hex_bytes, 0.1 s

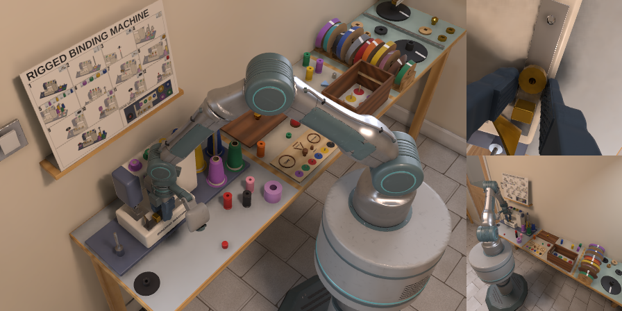R -195 1241 898, -5 100 5, 75 7 -66, 28. Base. Camera 1341, 0 74 68, 100 0 0

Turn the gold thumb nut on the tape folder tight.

8B67FD805800800800B1E800800800
